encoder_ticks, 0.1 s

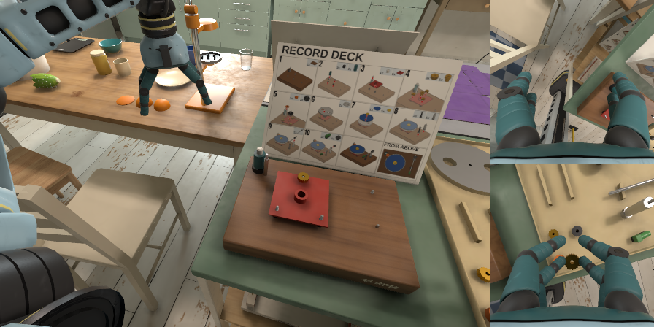R joints 123 89 -116 130 -103 78 -44, 442 -344 115, 42 -4 -91, -7 -100 1, 17, tips 19 -16 131, 19 16 131, -19 17 131, -19 -18 131. L joints 126 65 -108 90 -75 105 -20, 468 378 215, -1 1 -100, 71 -70 -1, 112, tips 19 66 131, 19 -66 131, -19 -66 131, -19 66 131. Torso joints 650. Base. Camera 125 36 492, 62 31 -72, 45 -89 0
3453,3066,729,3526,875,2940,1543,17,19,-16,131,19,16,131,-19,17,131,-19,-18,131,3479,2787,817,3070,1189,3241,1815,112,19,66,131,19,-66,131,-19,-66,131,-19,66,131,650,0,0,2048

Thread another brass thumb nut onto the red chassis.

3424,3028,747,3531,1005,2840,1221,16,19,-17,131,19,16,130,-19,10,128,-19,-10,129,3478,2787,817,3069,1189,3240,1815,112,19,66,131,19,-66,131,-19,-66,131,-19,66,131,650,0,0,2048
